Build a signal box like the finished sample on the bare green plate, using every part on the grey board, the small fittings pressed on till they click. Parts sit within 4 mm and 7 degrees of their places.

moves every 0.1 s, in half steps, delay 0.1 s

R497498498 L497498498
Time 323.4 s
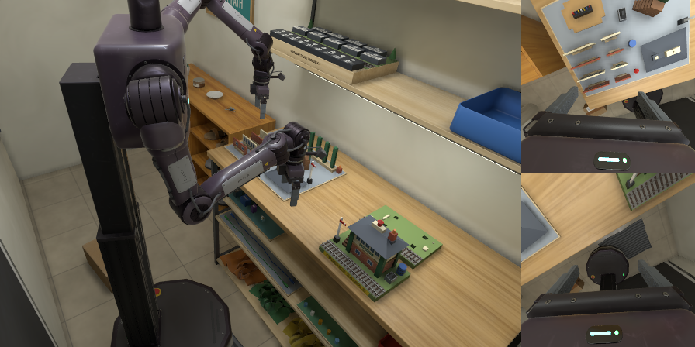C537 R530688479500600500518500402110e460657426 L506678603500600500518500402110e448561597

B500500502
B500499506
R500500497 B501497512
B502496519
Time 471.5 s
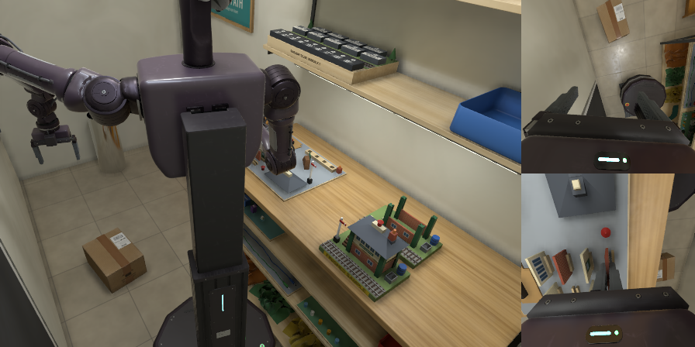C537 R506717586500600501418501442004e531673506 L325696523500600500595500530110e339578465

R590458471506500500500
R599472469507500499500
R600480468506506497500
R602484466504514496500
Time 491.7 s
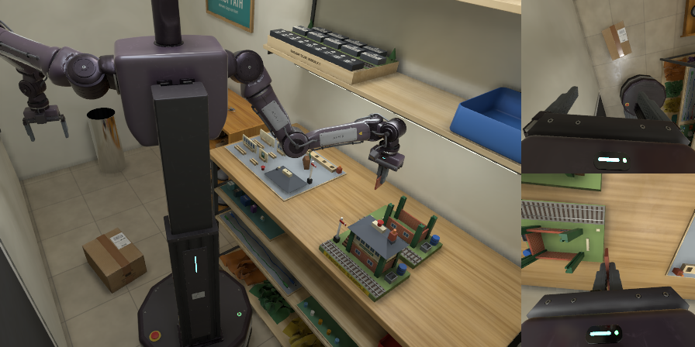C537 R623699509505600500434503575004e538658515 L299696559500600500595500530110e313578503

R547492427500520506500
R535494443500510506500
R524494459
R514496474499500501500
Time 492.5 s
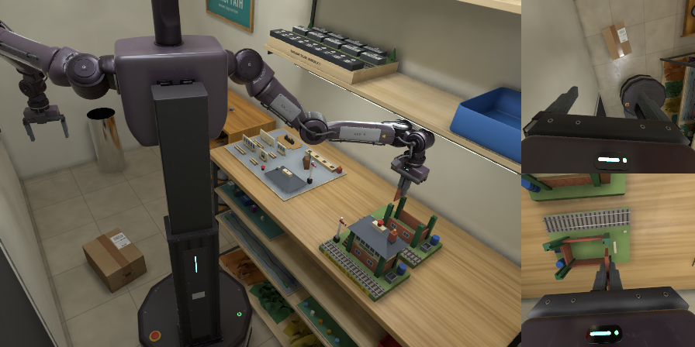C537 R632698496500600500441500581004e549647515 L299696559500600500595500530110e313578503

hold
hold
R499498496
R497498494
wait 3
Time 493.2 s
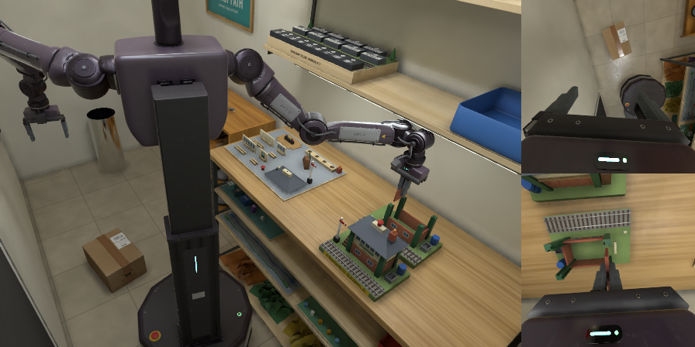C537 R632698495500600500441500581004e549647515 L299696559500600500595500530110e313578503

R497502497
R494506497501500501500
R496508496
R497506497
hold
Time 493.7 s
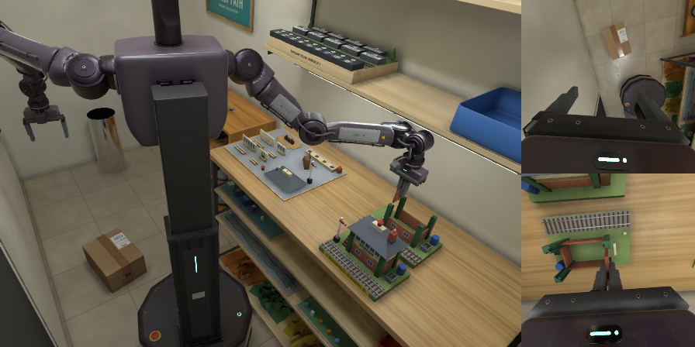C537 R631699495499600500441499581004e549647515 L299696559500600500595500530110e313578503

hold
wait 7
R500502497
R500504497
R500506497
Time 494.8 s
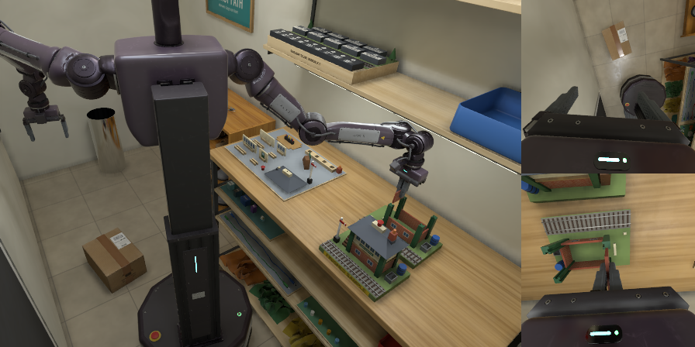C537 R631700495500600500441499581004e549647515 L299696559500600500595500530110e313578503

R500506497
R500504497
R500504497
R500506497
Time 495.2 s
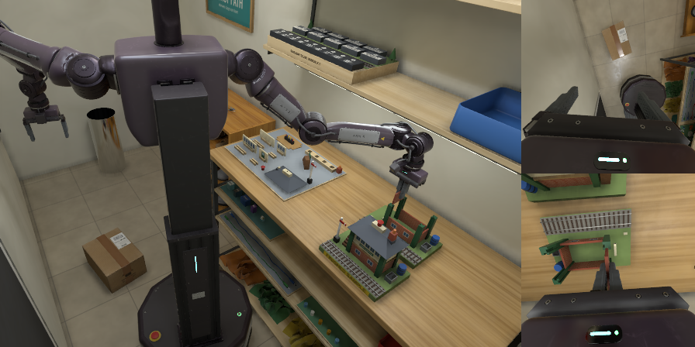C537 R631701495499600500441499581004e549647516 L299696559500600500595500530110e313578503

R499508499
hold
hold
R500500497
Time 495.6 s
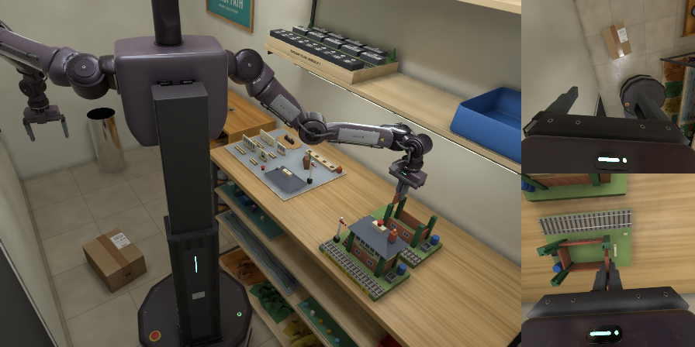C537 R631702495500600500441499581004e549647516 L299696559500600500595500530110e313578503

hold
R500500497
R500510497
R499524499
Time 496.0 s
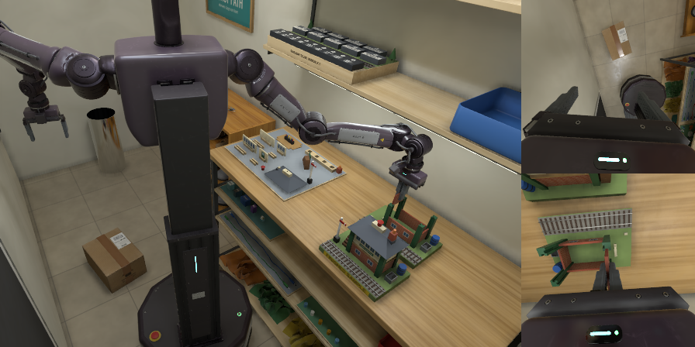C537 R631703495499600500441499581004e549647516 L299696559500600500595500530110e313578503

R499544499
R500556497
R500564497
R500566497
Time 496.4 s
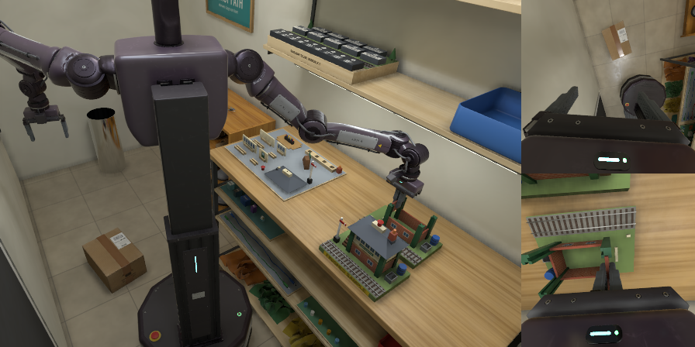C537 R631715495499600500441499581004e550647519 L299696560500600500595500530110e313578503

R499554499
R500540497
R500526497
R499514499
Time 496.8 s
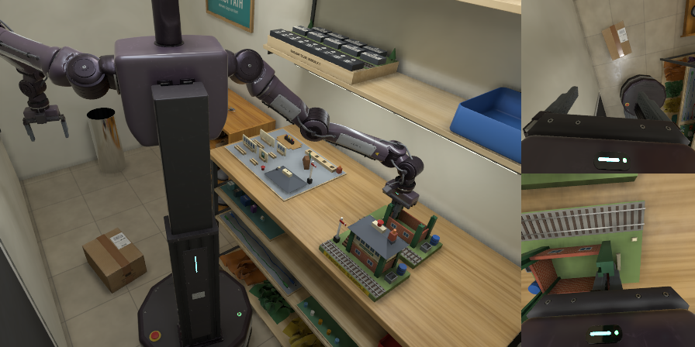C537 R631725495499600500441499581004e551645518 L299696559500600500595500530110e313578503

R499506499
hold
hold
R500502497499500501515
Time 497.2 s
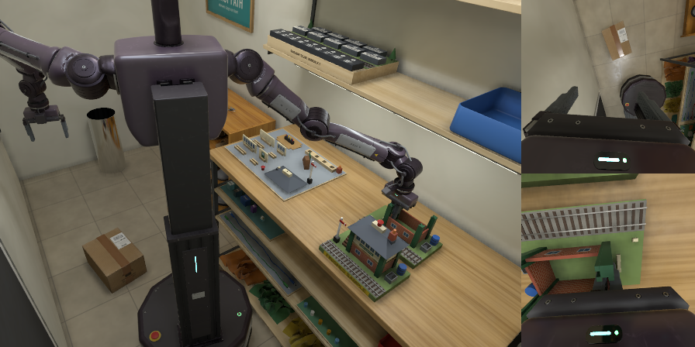C537 R631726495500600500441500581004e551645518 L299696559500600500595500530110e313578503

hold
hold
hold
hold
